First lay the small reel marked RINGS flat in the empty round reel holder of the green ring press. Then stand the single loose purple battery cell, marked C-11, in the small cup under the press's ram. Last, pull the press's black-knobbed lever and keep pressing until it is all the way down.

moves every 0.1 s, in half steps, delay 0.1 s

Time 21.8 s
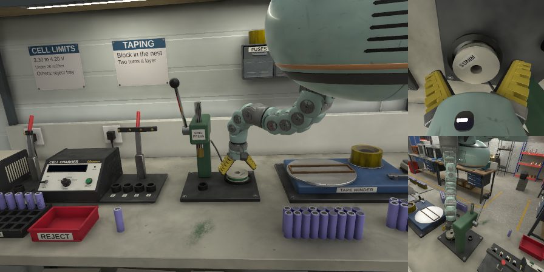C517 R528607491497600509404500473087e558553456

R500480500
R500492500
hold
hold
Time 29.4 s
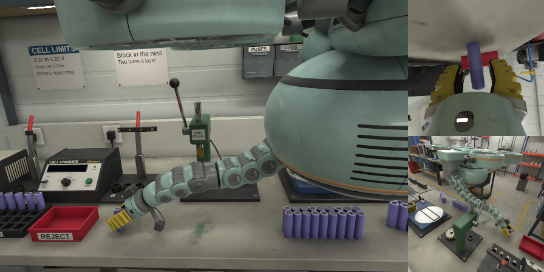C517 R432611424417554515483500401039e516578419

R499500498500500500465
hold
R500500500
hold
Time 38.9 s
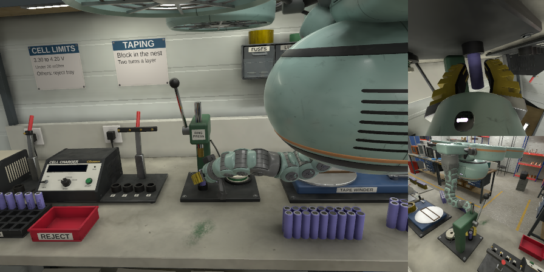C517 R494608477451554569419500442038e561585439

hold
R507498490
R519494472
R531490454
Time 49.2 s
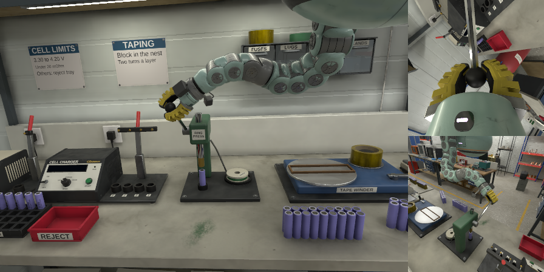C517 R471541449419555521538576448022e554521444

R507566465537500493500
R510564469533500494500
R513562474528500495500
R514556478525500494500
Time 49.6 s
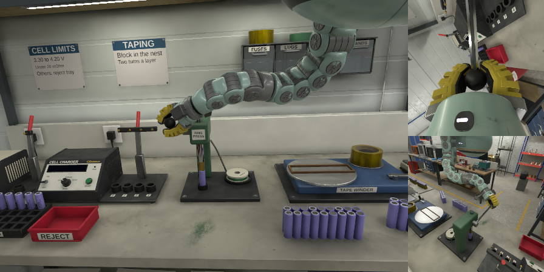C517 R470551444420549535539587469016e553527435

R516554481520502493500
R519550482515502494500e509522467
R522546482511500495500e511520470
R525538483
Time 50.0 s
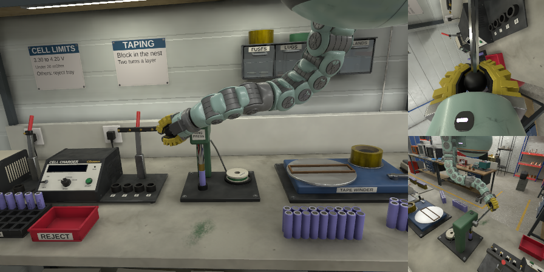C517 R469556444420544542540590482007e552530430

hold
R526534482
hold
R526530482
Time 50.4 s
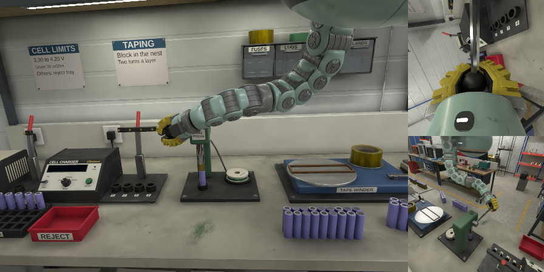C517 R469556444420544542540590482005e552530430

R527510486482502495500
R527488490467502499500
R528474495458502500500
R527472496458500500500
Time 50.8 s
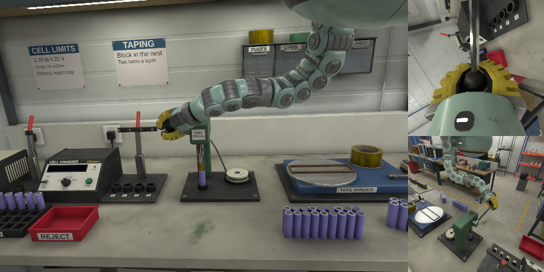C517 R469550446420550534540586467007e552527435

R527468500458500500500
R527466503460500502500
R526466506460500502500
R527466508460502502500
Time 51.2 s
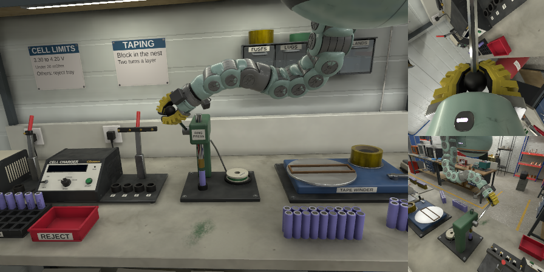C517 R470540451419556519539574445008e553521444

R527466510460502502500
R526468513460500502500
R527468518460500502500
R528466522460502502500
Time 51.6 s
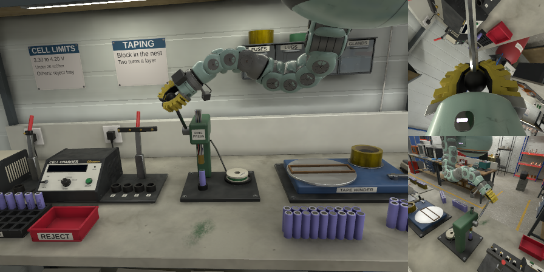C517 R470532458418558502538556427010e552517452

R528468526461502500500
R528470529462502502500
R527470535461502503500
R527472535462500502500
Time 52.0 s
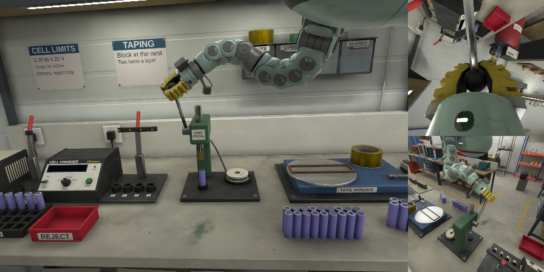C517 R471525467417555487537535414011e550515461

R526476530470500502500
R525482519480502502533
R525486507488502501500
hold
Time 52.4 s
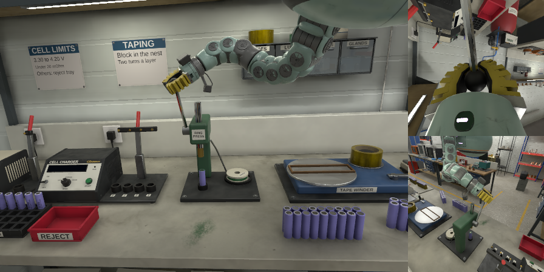C517 R472523472417550477537520409012e549513465

hold
hold
hold
hold
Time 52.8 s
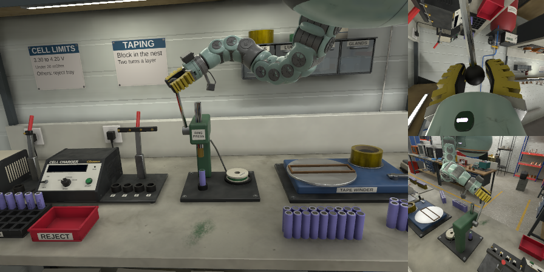C517 R475522473417550478536520409044e551513466

hold
R503498500500500500535
R518490505
R539478510
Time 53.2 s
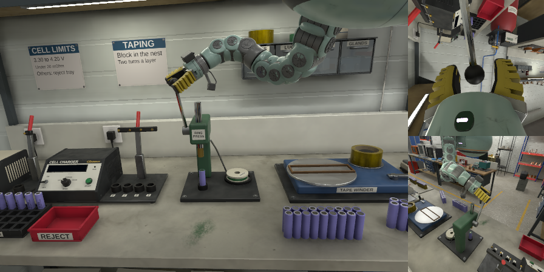C517 R476521473416550478536520409067e552513466

R559466515
R569460518
R562462515
R545472512
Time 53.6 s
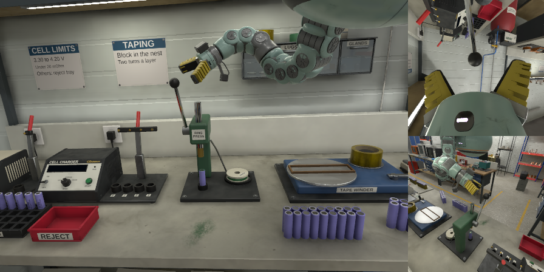C517 R488514476416550479535521409087e559512468

R523486505
hold
hold
hold
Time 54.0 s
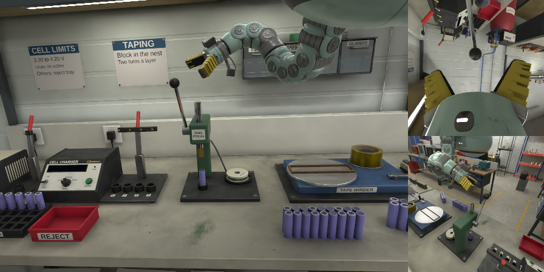C517 R492511478416550478536520409087e562511470

R502500499
hold
hold
hold
hold
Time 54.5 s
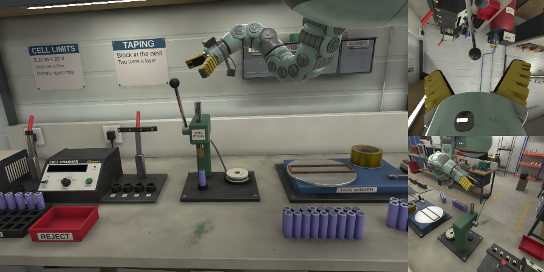C517 R493511477416550478536520409087e562511470

hold
hold
hold
hold
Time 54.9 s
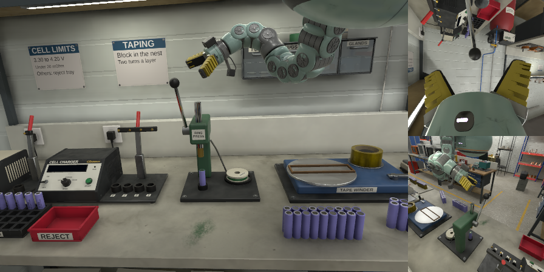C517 R493511477416550478536520409087e562511470

hold
hold
hold
hold
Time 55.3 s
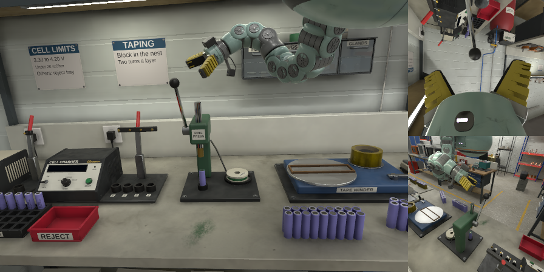C517 R493511477416550478536520409087e562511470

done
